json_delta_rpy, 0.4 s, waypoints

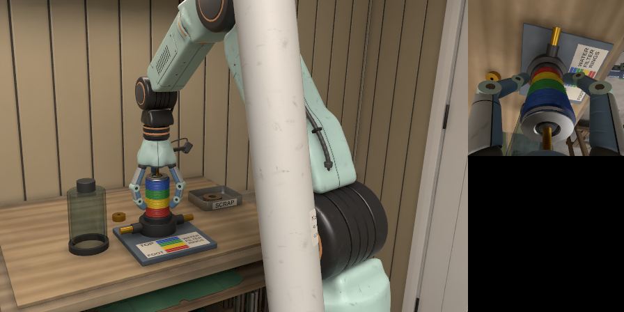R 443 -165 919, 1 -1 -100, -74 67 -1, 60, tips 0 -38 147, 33 20 146, -32 19 146. Base. Camera -232 549 1275, 53 -81 -24, -83 -55 4

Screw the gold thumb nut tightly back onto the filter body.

{"arm": {"position": {"x": 9.4, "y": -0.5, "z": 127.5}, "rotation": {"roll": -0.3, "pitch": 0.4, "yaw": 2.4}, "grip": 0.47, "thumb": {"thumb_x": 0.0, "thumb_y": -2.4, "thumb_z": 0.0}, "index": {"index_x": 2.0, "index_y": 0.5, "index_z": 0.0}, "middle": {"middle_x": -3.2, "middle_y": 1.8, "middle_z": 0.0}}, "base": {"forward": -0.1, "left": 0.0, "turn_left": 0.0}}
